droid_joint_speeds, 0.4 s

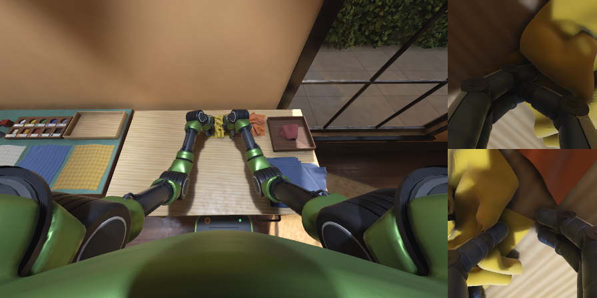R joints -16 23 72 18 -61 150, 637 -36 818, -2 -2 -100, -74 -67 3, 29, tips 0 -24 145, 12 23 147, -12 23 147. L joints -9 20 75 24 -63 140, 638 91 812, 0 0 -100, 71 -70 0, 0, tips 0 -7 138, 12 7 141, -12 8 141. Torso joints 638. Base. Head 0 62. Camera 99 0 1625, 47 0 -88, 0 -100 0

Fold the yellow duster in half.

[0.00, 0.00, 0.00, 0.00, 0.00, 0.00, 0.76, 0.000, 0.000, 0.000, 0.000, 0.000, 0.000, 0.000, 0.000, 0.000, 0.06, -0.04, 0.06, 0.04, -0.05, -0.06, 1.00, 0.000, 0.000, 0.000, 0.000, 0.000, 0.000, 0.000, 0.000, 0.000, 0.000, 0.000, 0.000, 0.000, 0.00, 0.00]
